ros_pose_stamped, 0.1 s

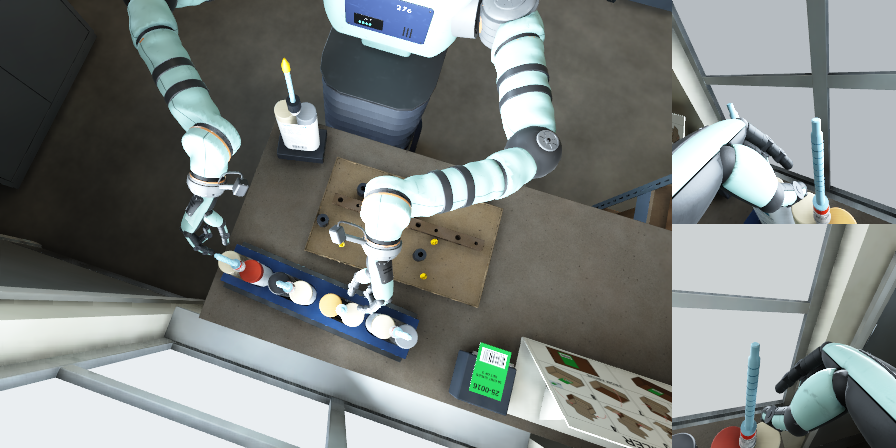R 683 -162 326, 37 43 -82, 79 -61 4, 10, tips 12 24 104, 13 56 106, 5 36 58. L 696 120 327, 45 -35 -82, -65 -76 -4, 9, tips 13 -24 104, 13 -55 105, 6 -37 57. Base. Camera 721 90 1061, -20 -7 -98, -31 95 0
right_pose: {position: {x: 0.6830, y: -0.1615, z: 0.3258}, orientation: {x: -0.853, y: -0.427, z: -0.277, w: 0.116}}
right_gripper: {position: 0.0097}
right_thumb: {thumb_x: 0.0123, thumb_y: 0.0237, thumb_z: 0.1045}
right_index: {index_x: 0.0129, index_y: 0.0556, index_z: 0.1055}
right_middle: {middle_x: 0.0053, middle_y: 0.0365, middle_z: 0.0584}
left_pose: {position: {x: 0.6961, y: 0.1196, z: 0.3266}, orientation: {x: 0.893, y: -0.338, z: 0.286, w: 0.088}}
left_gripper: {position: 0.0094}
left_thumb: {thumb_x: 0.0130, thumb_y: -0.0240, thumb_z: 0.1042}
left_index: {index_x: 0.0132, index_y: -0.0549, index_z: 0.1050}
left_middle: {middle_x: 0.0056, middle_y: -0.0372, middle_z: 0.0574}
base: {forward: 0.0000, left: 0.0000, turn_left: 0.000}

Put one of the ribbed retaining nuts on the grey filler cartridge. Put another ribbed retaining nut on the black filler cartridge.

right_pose: {position: {x: 0.6831, y: -0.1625, z: 0.3260}, orientation: {x: -0.854, y: -0.427, z: -0.275, w: 0.116}}
right_gripper: {position: 0.0105}
right_thumb: {thumb_x: 0.0124, thumb_y: 0.0234, thumb_z: 0.1045}
right_index: {index_x: 0.0122, index_y: 0.0559, index_z: 0.1055}
right_middle: {middle_x: 0.0048, middle_y: 0.0366, middle_z: 0.0601}
left_pose: {position: {x: 0.6967, y: 0.1205, z: 0.3268}, orientation: {x: 0.893, y: -0.337, z: 0.284, w: 0.088}}
left_gripper: {position: 0.0110}
left_thumb: {thumb_x: 0.0131, thumb_y: -0.0236, thumb_z: 0.1042}
left_index: {index_x: 0.0132, index_y: -0.0552, index_z: 0.1050}
left_middle: {middle_x: 0.0056, middle_y: -0.0378, middle_z: 0.0590}
